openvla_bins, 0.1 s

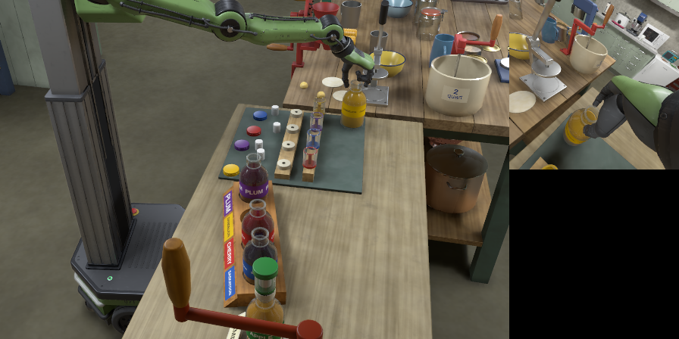R 312 -264 1683, 0 72 70, 100 -4 5, 28, tips 15 17 125, 15 76 126, 6 44 74, -10 40 66. Base. Camera 941, -1 -81 -59

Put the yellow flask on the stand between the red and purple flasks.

128 128 128 128 128 128 56 128 130 128 128 125 128 128 128 128 128 128 128 128 128 128
